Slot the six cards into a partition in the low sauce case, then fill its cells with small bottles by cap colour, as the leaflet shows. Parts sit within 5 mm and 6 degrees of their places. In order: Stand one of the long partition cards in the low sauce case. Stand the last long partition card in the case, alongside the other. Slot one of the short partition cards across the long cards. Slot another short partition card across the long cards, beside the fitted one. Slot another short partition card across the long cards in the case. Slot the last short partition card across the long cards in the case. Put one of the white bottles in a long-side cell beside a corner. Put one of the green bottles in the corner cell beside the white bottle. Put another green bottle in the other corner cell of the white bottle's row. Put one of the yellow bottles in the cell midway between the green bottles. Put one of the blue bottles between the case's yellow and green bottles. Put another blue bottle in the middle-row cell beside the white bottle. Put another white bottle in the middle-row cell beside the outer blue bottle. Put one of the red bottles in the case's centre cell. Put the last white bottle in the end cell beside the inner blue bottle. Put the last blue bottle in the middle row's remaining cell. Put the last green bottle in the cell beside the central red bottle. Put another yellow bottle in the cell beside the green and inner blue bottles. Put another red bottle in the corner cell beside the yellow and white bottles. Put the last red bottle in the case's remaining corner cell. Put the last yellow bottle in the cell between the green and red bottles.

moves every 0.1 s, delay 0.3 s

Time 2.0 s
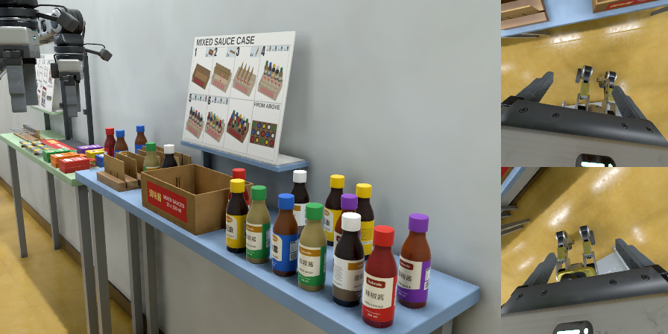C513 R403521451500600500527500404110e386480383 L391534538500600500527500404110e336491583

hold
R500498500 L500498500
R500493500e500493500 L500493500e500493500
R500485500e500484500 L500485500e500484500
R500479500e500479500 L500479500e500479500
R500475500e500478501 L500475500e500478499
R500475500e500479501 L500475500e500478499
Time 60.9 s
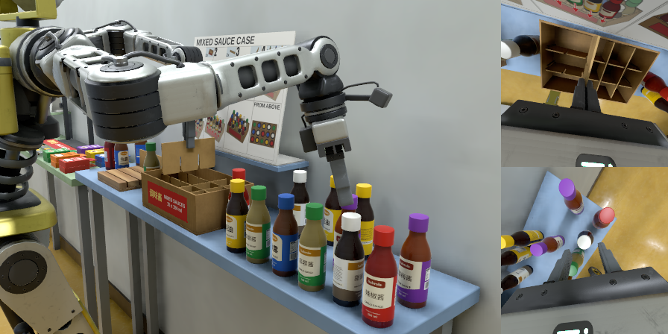C513 R537553424526597496487500401050e463512387 L462555541500600500561500421002e409487588

L500520500
L500520500500500499500
L500519500
L500519500
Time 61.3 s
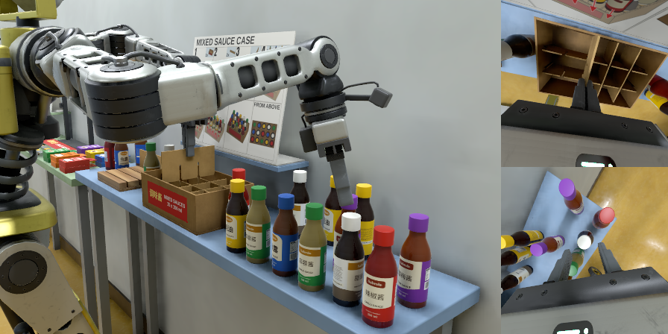C513 R537553424526597496487500401050e463512387 L461562541500600500561500421002e410490588

L500520500
L500519500
L500518500
L500517501
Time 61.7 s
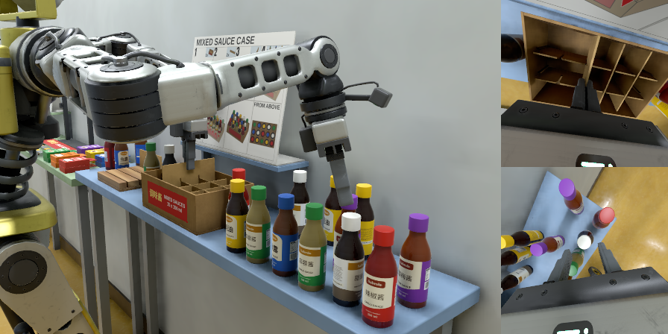C513 R537553424526597496487500401050e463512387 L461570541500600500561500421002e411495588

L500513500
L500509500
L500505500
hold
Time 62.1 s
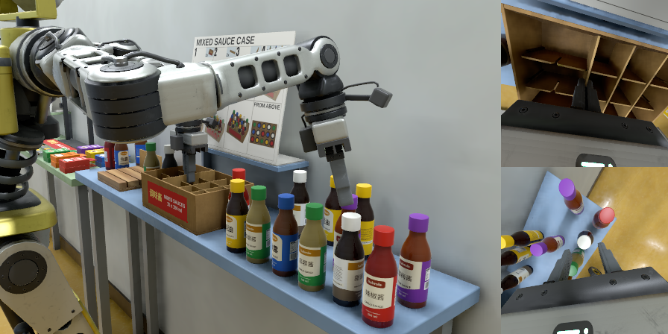C513 R537553424526597496487500401050e463512387 L461579541500600500561500421002e412500587

hold
L500500500500500500518
hold
hold
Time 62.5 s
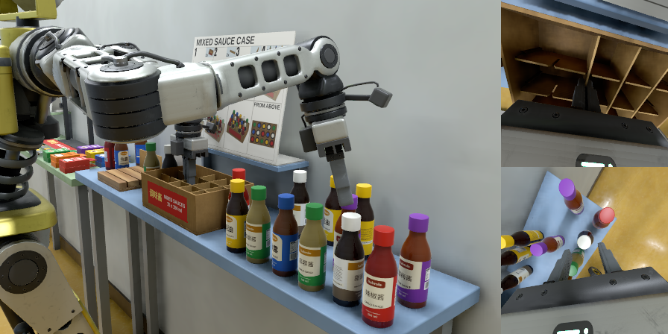C513 R537553424526597496487500401050e463512387 L461581541500600500561500421002e412501587

hold
L500494500
L500482500500499500500
L499470502500495500500
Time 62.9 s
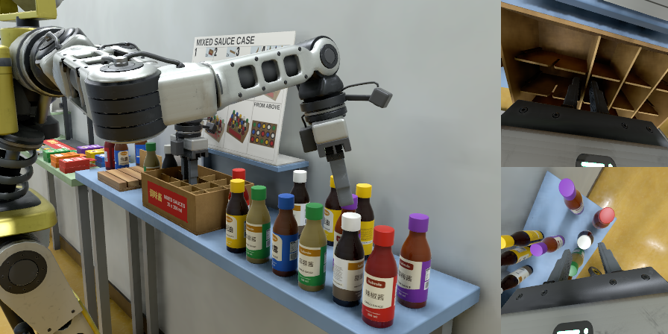C513 R537553424526597496487500401050e463512387 L461581541500600500561500421020e412501587

L498461504500488500500e493474504
L495458509500483500506e489473507
L492458515500482500500
L487464524500482500500
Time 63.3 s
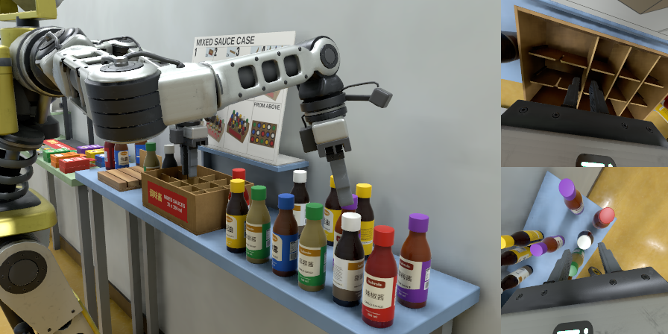C513 R537553424526597496487500401050e463512387 L461572541500600500566500425020e411497588

L484471530500482500500
L482478535500482501500
L480484538500482501500
L478491539500482500500
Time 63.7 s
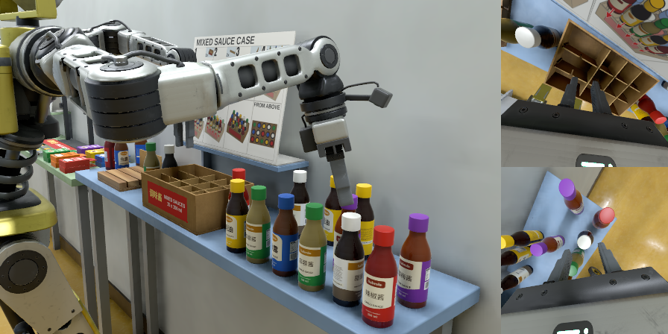C513 R537553424526597496487500401050e463512387 L457555549501600500584499445026e403487593

L478496540500482500500e464497516
L478499541500482501500e466499513
L478501541500482501500e465502512
L478503540500482500500e466504510
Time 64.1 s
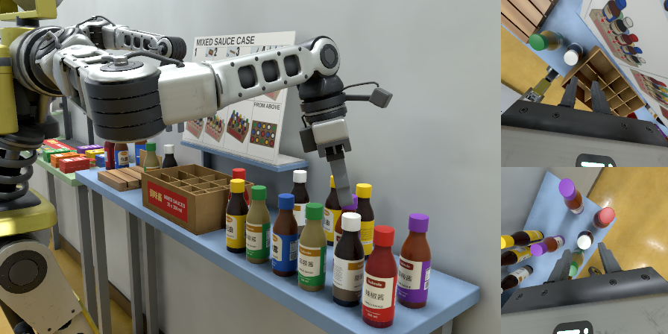C513 R537553424526597496487500401050e463512387 L448548566501600500595499470026e388483602

L478504541500482500500
L478504541501482500500
L478505541501483500500
L479506540500482500500
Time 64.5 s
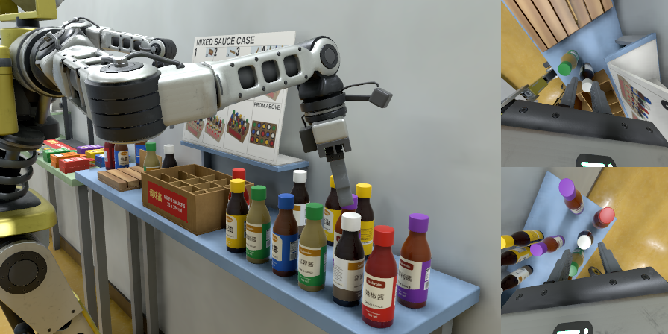C513 R537553424526597496487500401050e463513387 L439549584501600500600499497026e373484608

L479509540500482501500
L479512540500482501500e478506501
L479514539500482500500e479505500
L481519535501483500500
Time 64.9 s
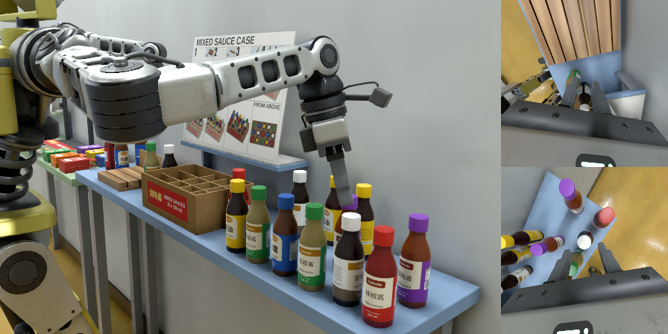C513 R537553424526597496487500401050e463513387 L429552602501600500597500525026e359487610

L484525530501483500500
L489526522500485500500
L494523512500489500500
L497516504501494500500
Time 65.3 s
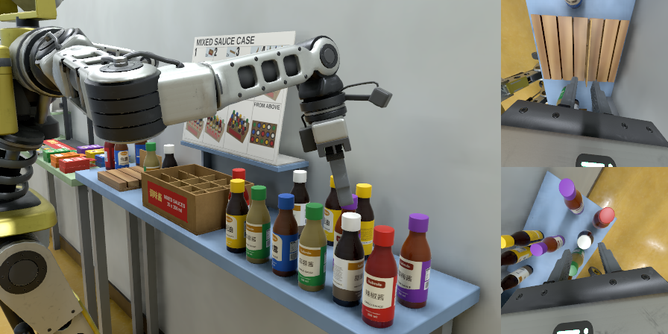C513 R537553424526597496487500401050e463512387 L421559618500600500587500549026e351491611

hold
L500501500500499500500
hold
hold
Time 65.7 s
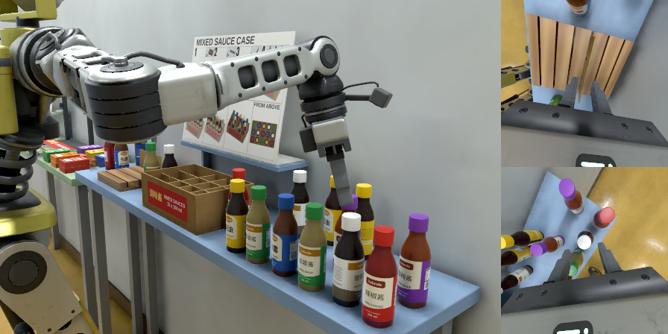C513 R537553424526597496487500401050e463512387 L418568623500600500579500561026e350494611

L501508500
L501517500
L500522500
L500521500
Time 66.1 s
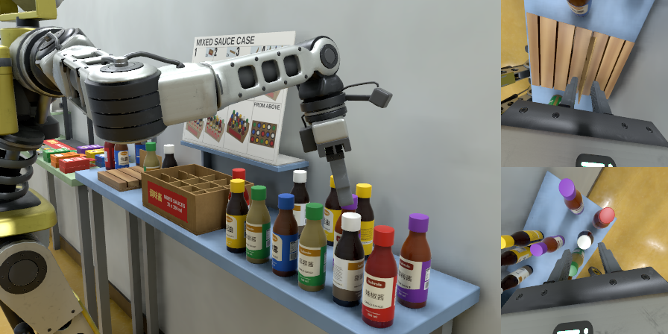C513 R537553424526597496487500401050e463512387 L418568623500600500579500562026e350495611

L500518500
L500515500
L500509500
hold
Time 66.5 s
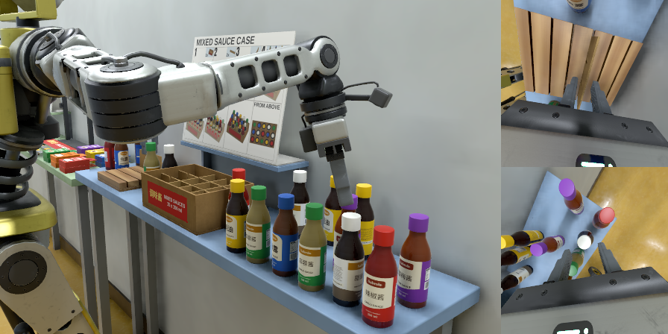C513 R537553424526597496487500401050e463512387 L419577623500600500579500562026e351497611

hold
hold
L500500500500500500474
hold
hold
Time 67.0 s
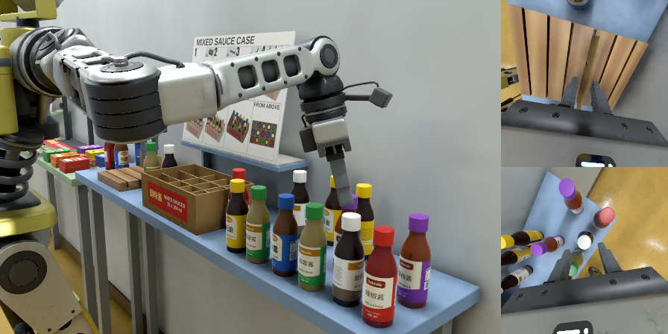C513 R537553424526597496487500401050e463512387 L419580623500600500579500562026e352499611

hold
L500494500
L500485500
L500474500500503500500
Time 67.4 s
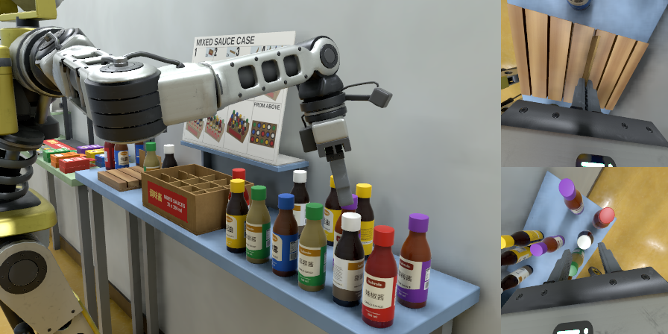C513 R537553424526597496487500401050e463512387 L419580623500600500579500561002e352499611

L500465500500509500500e492485498
L501457498500514500500
L501452495500517500500
L502451492500518500500
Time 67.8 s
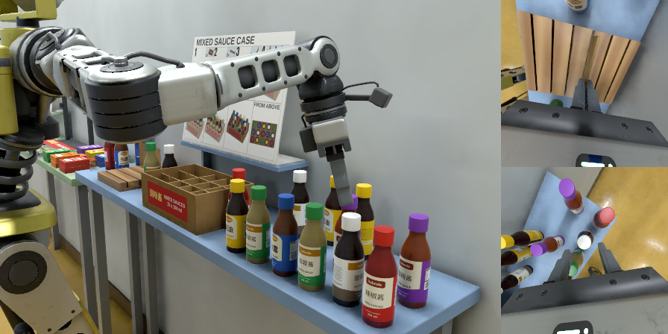C513 R537553424526597496487500401050e463512387 L419572623500600500581500559002e351497611

L504452488500518500500
L506454481500518501500
L508459473500519501500
L510469466499519500500e509483497
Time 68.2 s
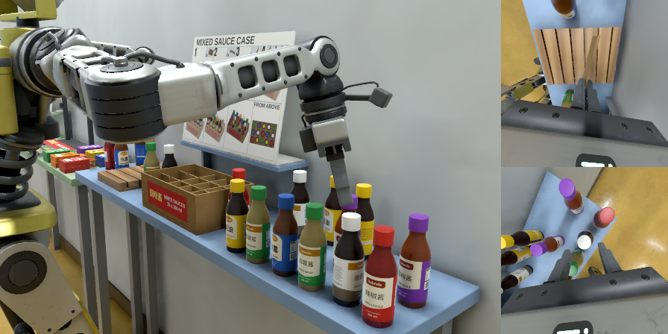C513 R537553424526597496487500401050e463512387 L419551620501600501593499536002e348491610

L512481458499518500500e513486498
L515490454500518500500e518490499
L517496452500518500500e522492499
L519499452499518500500e528491497
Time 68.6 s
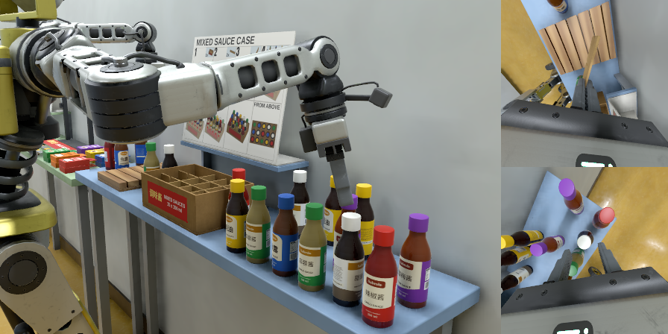C513 R537553424526597496487500401050e463513387 L423535607501600500600499508002e350484609

L521499453499519500500e532489495
L523499455500519500500
L525499456500519500500
L528500457499518500500
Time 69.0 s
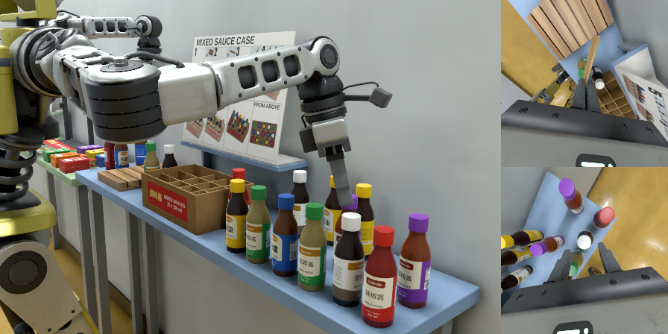C513 R537553424526597496487500401050e463512387 L430533586500600500598500481002e360480608

L530502458499518500500
L529509461500518500500
L526519466500518499500e538504484
L521530473500518499500
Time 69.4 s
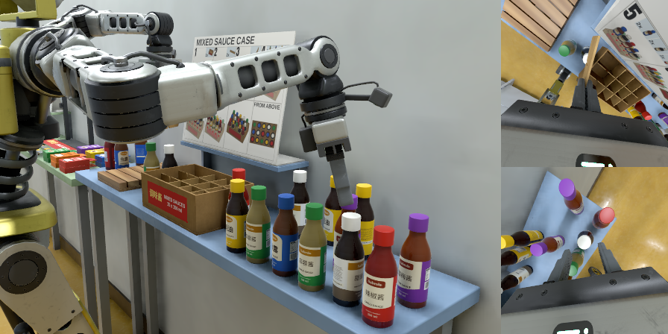C513 R537553424526597496487500401050e463512387 L441533567500600500589500454002e377476604

L515540482500518499500
L508540490499516500500
L503531496499512500500
L501519499500507499500
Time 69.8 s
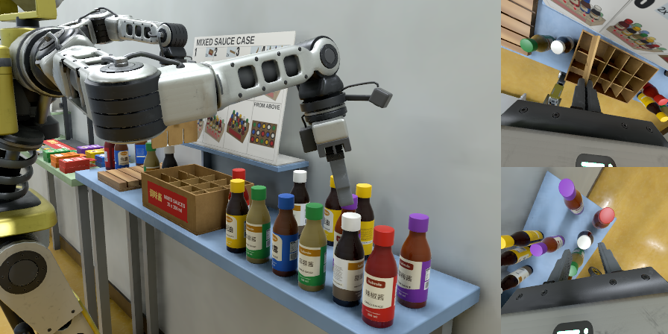C513 R537553424526597496487500401050e463512387 L452543553500600501573500431002e394478597

L500508500
hold
hold
L500506500
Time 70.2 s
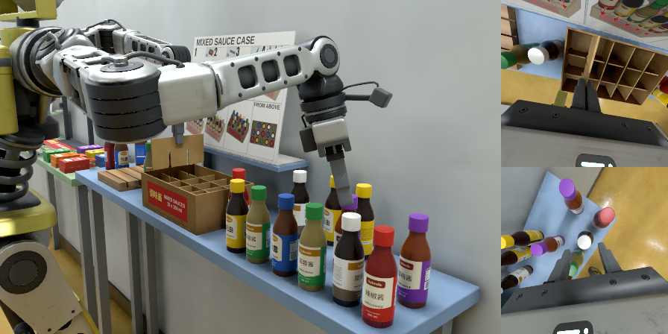C513 R537553424526597496487500401050e463512387 L453555551500600500561500421002e399486597

L500512500
L500517501
L500519501
L500519500
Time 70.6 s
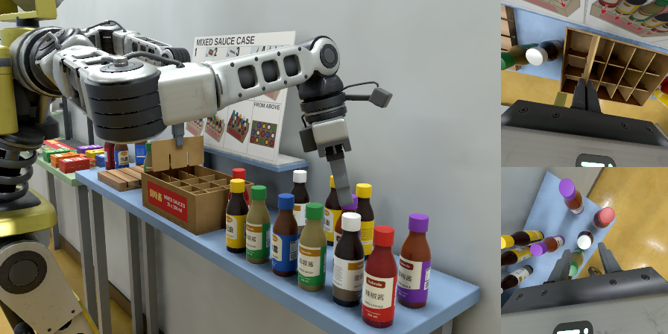C513 R537553424526597496487500401050e463512387 L453557551500600500561500421002e399487597

L500519499
L500519500e504506498
R500502500 L500520500
R503508500 L500519501
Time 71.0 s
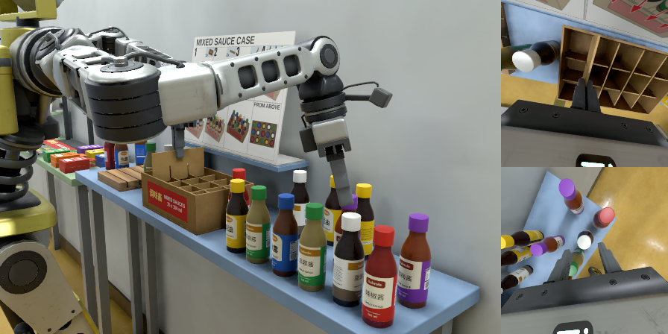C513 R537553424526597496487500401050e463512387 L453565551500600500561500421002e400491597

R505516500 L500519500
R506519500 L500519500
R505519499 L500517500
R504517499 L500513500
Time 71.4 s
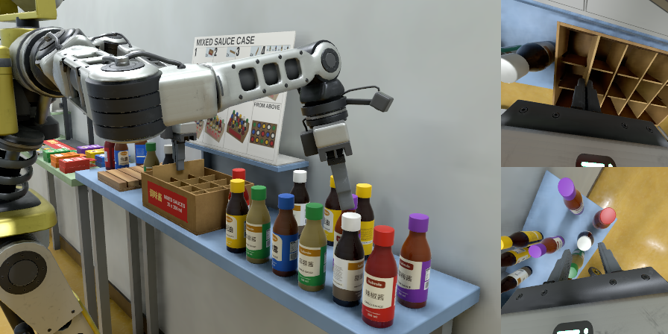C513 R538556424526597496487500401050e464512387 L453573552500600500561500421002e401494596

R504514500e503493501 L500509500
R503509500 L500505500
hold
hold
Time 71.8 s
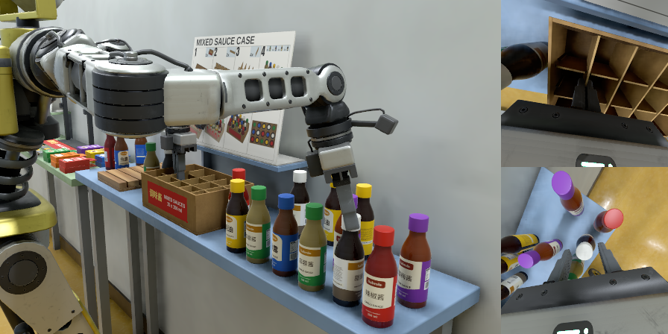C513 R540564423526597496487500401050e465511387 L453580551500600500561500421002e403499596

hold
R500499500501500500460 L500500500500500500518
R500500500501500500460
R500500500500500500460
hold
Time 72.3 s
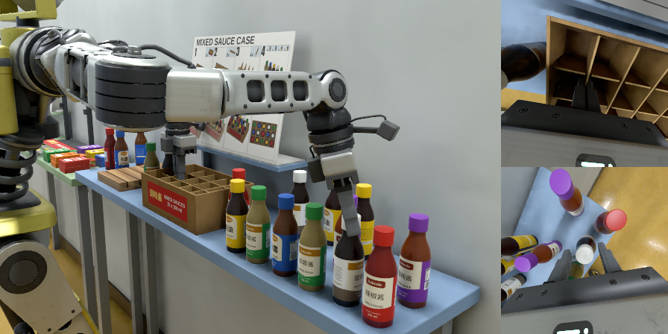C513 R541565423526597496487500401050e465509387 L453581551500600500561500421002e403499596

R500493500 L500494500
R500481500500499500500 L500482500
R500465501500497500500 L499469502501500499500
R499452501500496500500 L497459504503500497500
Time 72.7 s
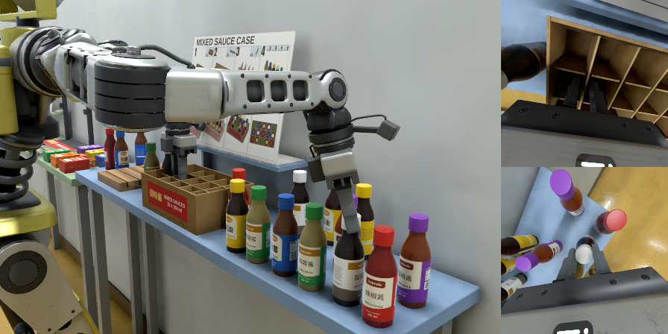C513 R540565423525597497487500401029e465510387 L453581551500600500561500421020e403499596

R500445501500496499500 L494454508504500496530
R500444500500496499500 L488454514504500495500
R499445503500495499500 L481461521504500495500
R496447509500495500500 L474471528504500495500e459481515
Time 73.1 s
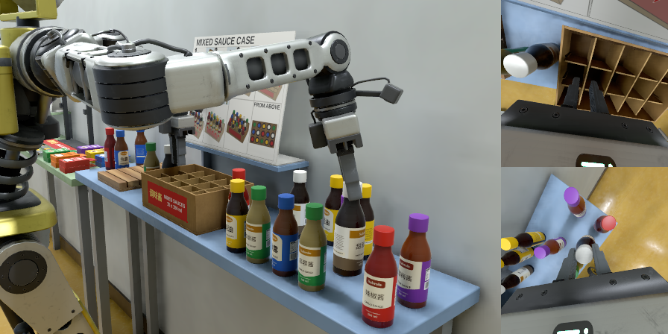C513 R540549423525597498491500400029e465509387 L453566553504600503561500421020e400492597

R491453519500495500500 L469482533504500496500e453488516
R485463530500496499500 L467491535504500496500e449498516
R480475539500496499500 L467499536504500495500e446505514
R477485545500495500500 L467503535504500495500
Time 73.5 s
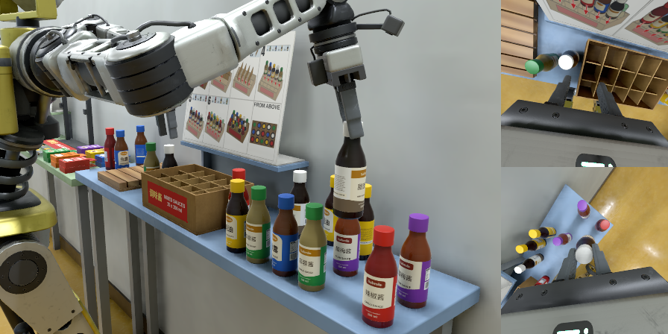C513 R539526426525597500499500400029e470504390 L443551563512599509561500421050e386482603

R476493548500495500500 L473507529503500496500
R475497549500495500500 L483511519502500498500
R475498548500495500500e512483515 L492510509
R475498548500495500500e513479518 L497505503501500500500
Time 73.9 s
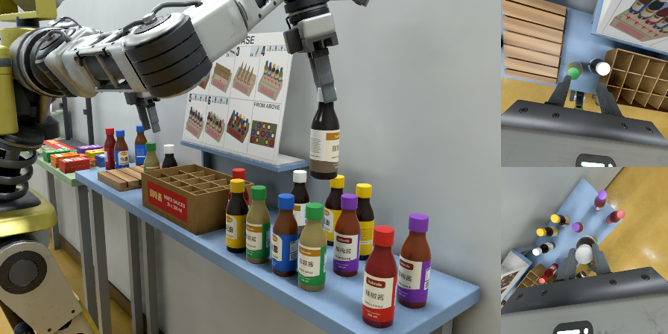C513 R530516444526597502506500400029e475499394 L429550578519597514561500421050e362483609

R475497549500496500500
R474497549500496500500
R475497549501495500500
R475497549501495500500
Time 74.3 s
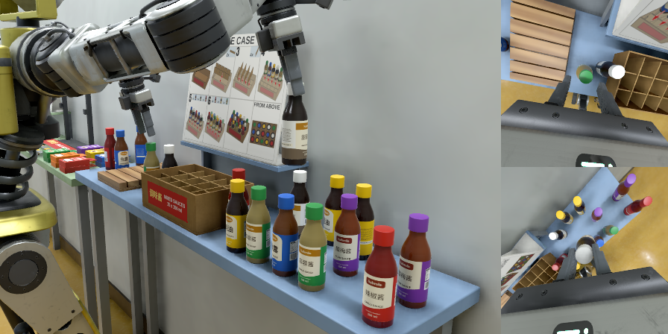C513 R520515465526596503513500401029e480492400 L426553582521597516561500421050e354487610

R475497549500495500500e512475535
R475497549500495500500e510475538
R475497549500495500500e509478541
R475497549500495500500e507480544
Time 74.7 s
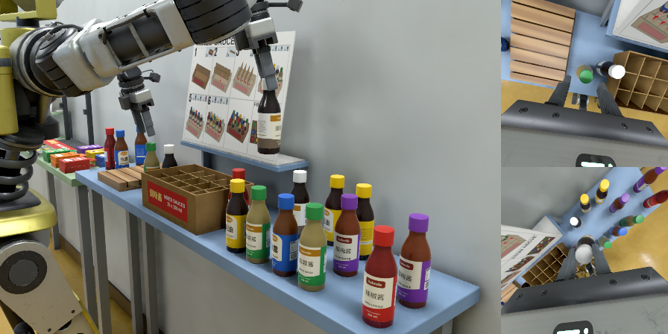C513 R509514486526597505520500402029e487483413 L426553582520597516561500421050e354487610

R475498549501495500500e504482545
R475498548501495500500e501484546
R476505546500496500500e499488545
R478515543500496500500
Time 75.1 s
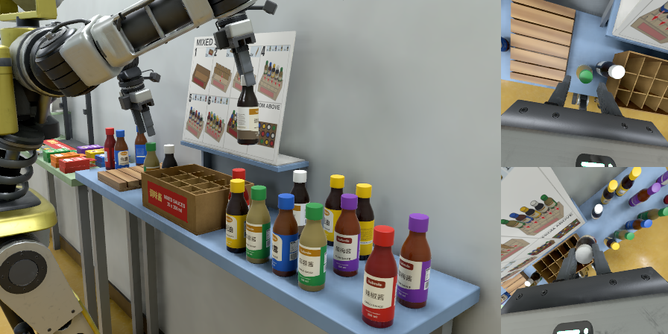C513 R498514508525597506527499404029e491473431 L426553582520597516561500421050e354487610

R482528535500495500500 L500500500
R488539524501495500500
R493541514501496500500
R497533506500497500500
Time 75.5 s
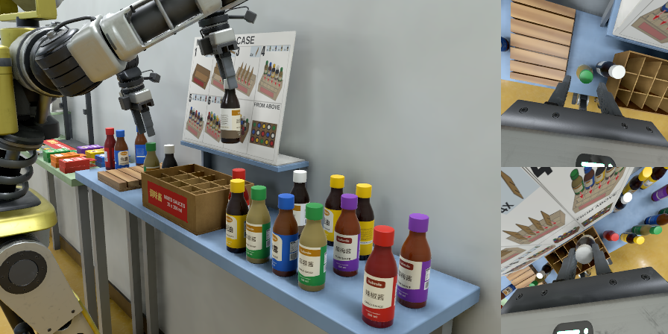C513 R488518528525597508533499406029e491468451 L426553582520597516561500421050e354487610

R499520501
R500507499500499500500
hold
hold
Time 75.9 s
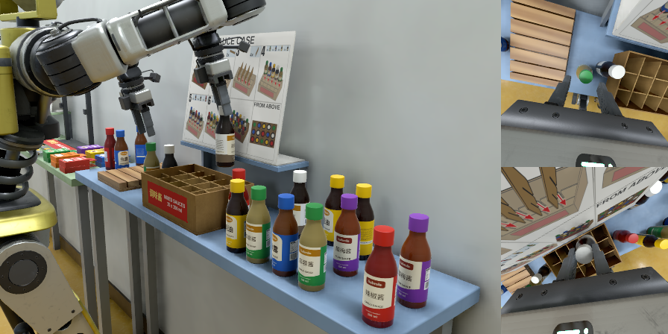C513 R485534533524597510538500408029e494474459 L426553582520597516561500421050e354487610

R500499500
R500502500
R499506501
R499510501
R499513501e501502502
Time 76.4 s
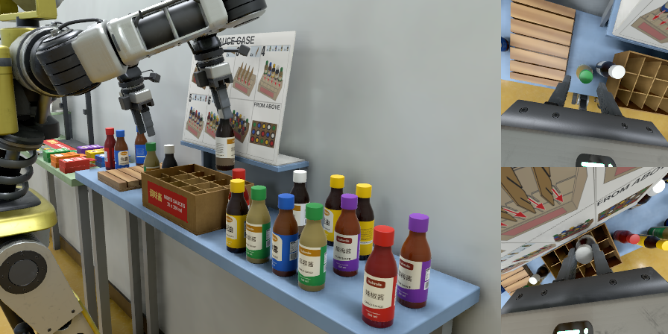C513 R485535533524597510539500408029e494475459 L426553582521597516561500421050e354487610

R499516500e501504502
R499518500e502507502
R500520500e503509502
R500522500e503509503
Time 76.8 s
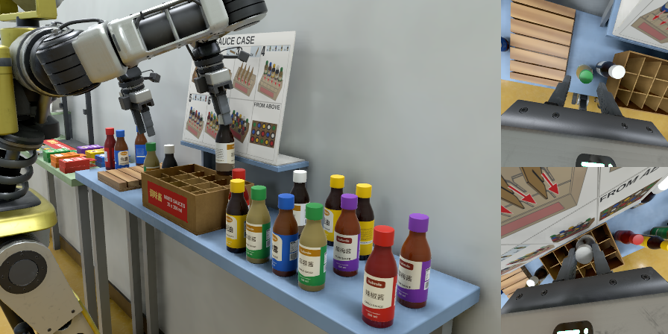C513 R485539534524597510538500408029e494476460 L426553582521597516561500421050e354487610

R499525500e503511504
R499527500e503512504
R500526500e502512505
R500523499e502511504
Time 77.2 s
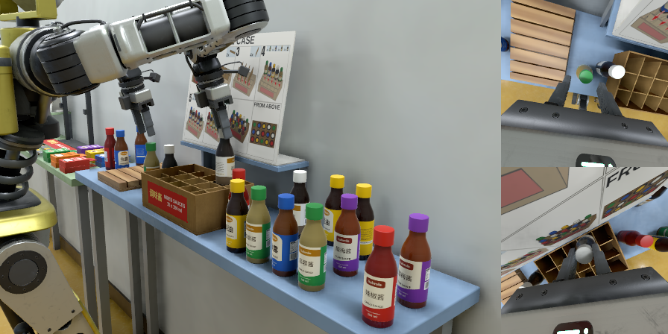C513 R485549534524597510539500408029e495480462 L426553582521597516561500421050e354487610

R500517500e502509502
R500512500e501506502
R500506500e500503502
Re500501500
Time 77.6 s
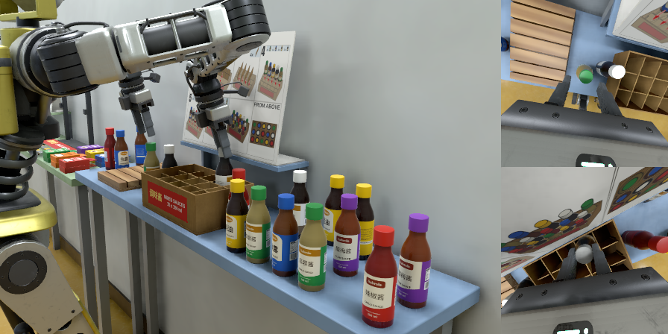C513 R485560534524597510539500408029e496485464 L426553582520597516561500421050e354487610

hold
hold
R500500500
R500501500500500500513
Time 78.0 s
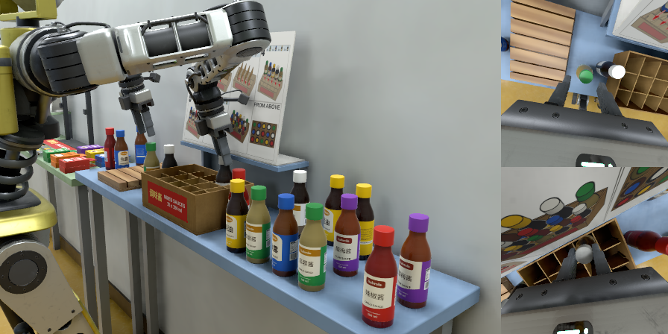C513 R485564534524597510539500408029e497487465 L426553582520597516561500421050e354487610

hold
hold
hold
R500494500
R500484500
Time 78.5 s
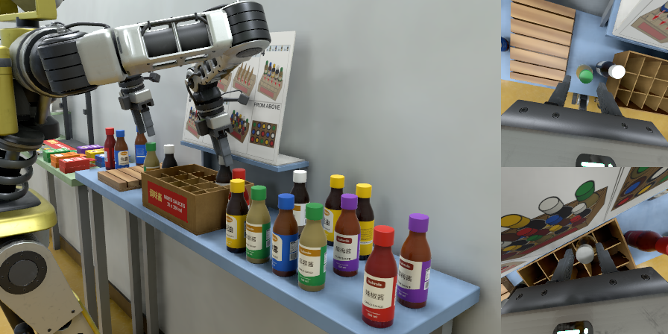C513 R485564534524597510539500408042e497487464 L426553582521597516561500421050e354487610

R501478496
R503478489500498500500
R506481477500497500508
R509485464500496500500
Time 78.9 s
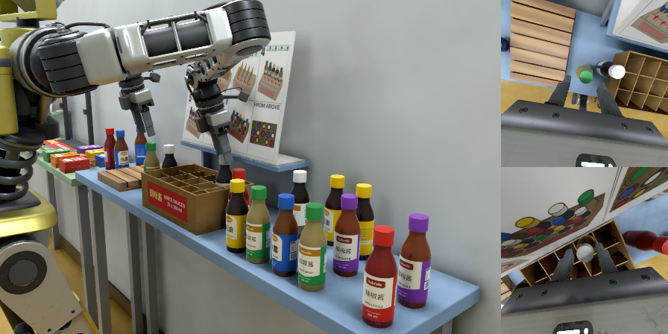C513 R485561534524597510539500408042e497486464 L426553582521597516561500421050e354487610

R511489455500495500500e501497445
R512492451500495500500e497502441
R512495451499495500500e493507441
R512497451499495500500e488511441
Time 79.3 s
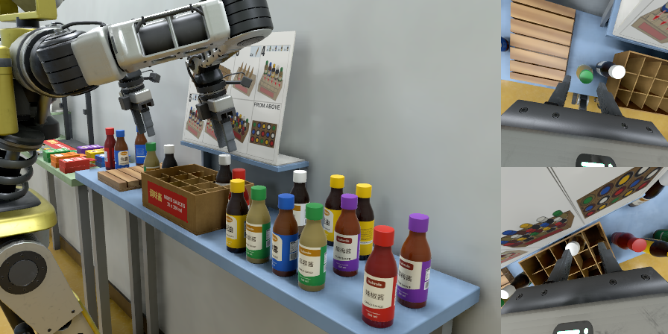C513 R487552524524596511542500409050e497483451 L426553582521597516561500421050e354487610

R513498451499495500500
R513499451499495500500
R512500451500495500500
R512501451500496500500
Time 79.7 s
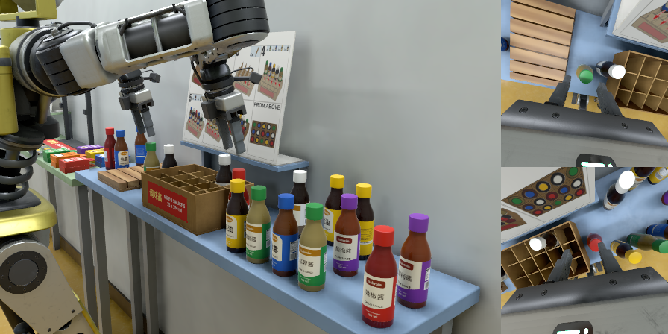C513 R492550503523596513549500413050e494485425 L426553582521597516561500421050e354487610

R512502452499496500500
R512504453499495500500
R510507461499496500500
R507510473499497500500e477519485
